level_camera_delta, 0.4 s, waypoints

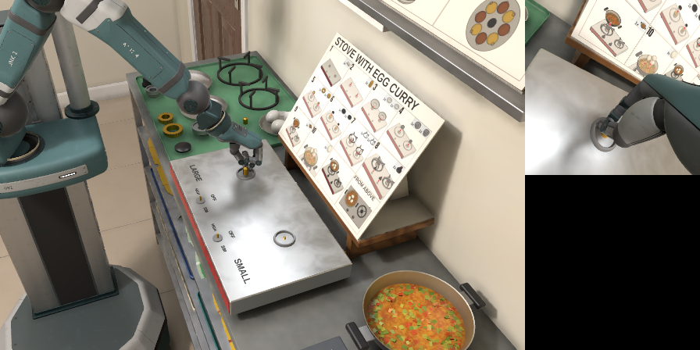R -36 805 1018, 1 100 0, 100 -1 -3, 0, tips 22 46 121, 16 53 125, 6 45 70. Base. Camera 887, 0 63 77, 100 0 0

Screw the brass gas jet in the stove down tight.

R498501497500500500507t489486502i503508501m500500499 B500500499
